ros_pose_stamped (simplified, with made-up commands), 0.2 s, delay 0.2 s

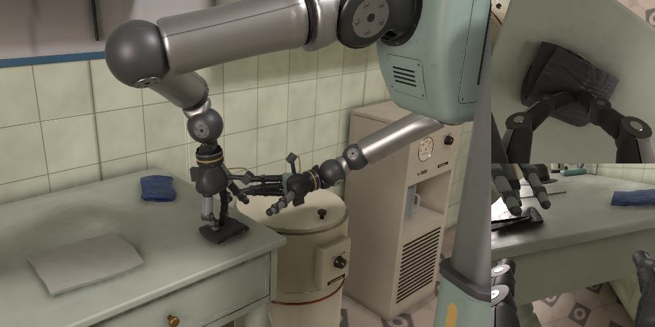R 455 234 856, -6 98 -17, 100 6 0, 126, tips 0 -75 145, 23 100 131, 0 74 147, -23 103 129. L 324 389 882, -1 -11 -99, -69 72 -8, 7, tips 0 16 145, 23 -99 132, 0 -9 146, -23 -100 131. Camera -634 701 1393, 87 -34 -34, -37 -93 0
right_pose: {position: {x: 0.4551, y: 0.2342, z: 0.8557}, orientation: {x: -0.525, y: -0.558, z: -0.441, w: 0.467}}
right_gripper: {position: 0.1261}
right_thumb: {thumb_x: 0.0000, thumb_y: -0.0753, thumb_z: 0.1455}
right_index: {index_x: 0.0230, index_y: 0.1001, index_z: 0.1314}
right_middle: {middle_x: 0.0000, middle_y: 0.0740, middle_z: 0.1470}
right_ring: {ring_x: -0.0230, ring_y: 0.1026, ring_z: 0.1292}
left_pose: {position: {x: 0.3242, y: 0.3891, z: 0.8816}, orientation: {x: 0.369, y: -0.928, z: 0.051, w: 0.025}}
left_gripper: {position: 0.0068}
left_thumb: {thumb_x: 0.0000, thumb_y: 0.0156, thumb_z: 0.1449}
left_index: {index_x: 0.0230, index_y: -0.0994, index_z: 0.1321}
left_middle: {middle_x: 0.0000, middle_y: -0.0088, middle_z: 0.1457}
left_ring: {ring_x: -0.0230, ring_y: -0.1002, ring_z: 0.1312}

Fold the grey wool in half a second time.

right_pose: {position: {x: 0.4550, y: 0.2345, z: 0.8558}, orientation: {x: -0.525, y: -0.558, z: -0.441, w: 0.467}}
right_thumb: {thumb_x: 0.0000, thumb_y: -0.0749, thumb_z: 0.1446}
right_index: {index_x: 0.0230, index_y: 0.1041, index_z: 0.1274}
right_middle: {middle_x: 0.0000, middle_y: 0.0743, middle_z: 0.1472}
right_ring: {ring_x: -0.0230, ring_y: 0.1022, ring_z: 0.1291}
left_pose: {position: {x: 0.3099, y: 0.3865, z: 0.8794}, orientation: {x: 0.217, y: -0.975, z: 0.035, w: 0.018}}
left_gripper: {position: 0.0071}
left_thumb: {thumb_x: 0.0000, thumb_y: 0.0155, thumb_z: 0.1452}
left_index: {index_x: 0.0230, index_y: -0.1012, index_z: 0.1305}
left_middle: {middle_x: 0.0000, middle_y: -0.0087, middle_z: 0.1460}
left_ring: {ring_x: -0.0230, ring_y: -0.1007, ring_z: 0.1316}
